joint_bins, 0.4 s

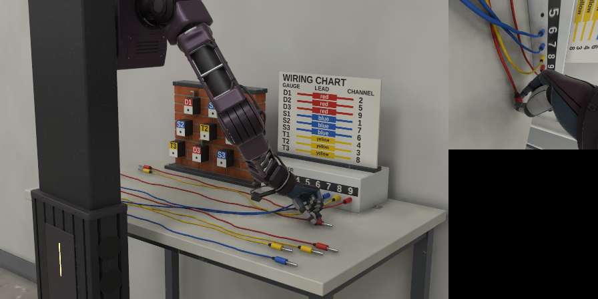R joints 3 38 -45 81 -30 -55 50, 398 -333 12, 7 -64 -76, 99 10 0, 3, tips 12 28 104, 13 49 105, 6 37 54, -8 34 48, -18 35 43. Torso joints 874. Base. Camera -913 -1335 561, 68 70 -22, 72 -70 0

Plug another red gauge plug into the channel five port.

125 133 128 140 131 123 124 0 128 128 128 128 128 128 128 128 128 128 128 128 128 128 128 128 128 128 128
